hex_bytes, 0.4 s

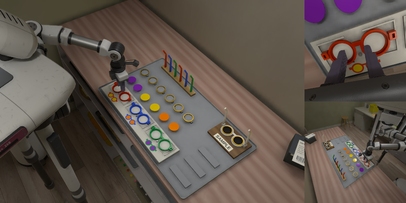R -164 1072 1009, 1 100 0, 48 0 -88, 31. Base. Camera 1134, -1 76 65, 100 1 0

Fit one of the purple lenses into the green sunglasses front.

95E6EB7F77F47FEE7B738800800800
